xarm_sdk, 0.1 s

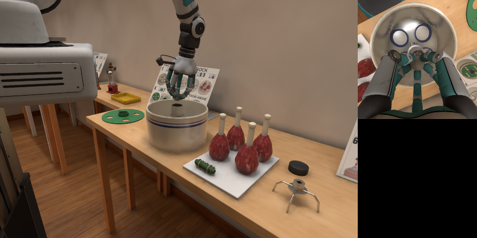R 460 310 1061, -15 12 -98, 79 61 -5, 27, tips 0 -21 146, 21 -7 146, 13 17 146, -13 18 146, -20 -7 146. Base. Camera 170 -446 1269, 34 87 -36, 93 -36 2
arm.set_servo_cartesian([460.2, 310.0, 1061.2, -177.2, -10.9, 126.8])
arm.set_gripper_position(146)
arm.move_thumb(0.0, -21.5, 146.4)
arm.move_index(20.8, -6.7, 146.1)
arm.move_middle(12.8, 17.0, 146.2)
arm.move_ring(-12.8, 17.8, 146.4)
arm.move_little(-20.2, -6.8, 146.2)
base.move(0.0, 0.0, 0.0)

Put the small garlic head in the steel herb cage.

arm.set_servo_cartesian([459.4, 315.2, 1056.7, -177.5, -11.2, 128.0])
arm.set_gripper_position(66)
arm.move_thumb(0.0, -15.0, 143.4)
arm.move_index(11.3, -4.4, 141.7)
arm.move_middle(7.4, 10.3, 142.2)
arm.move_ring(-7.3, 10.3, 141.9)
arm.move_little(-13.2, -3.7, 142.2)
base.move(0.1, 0.0, 0.0)
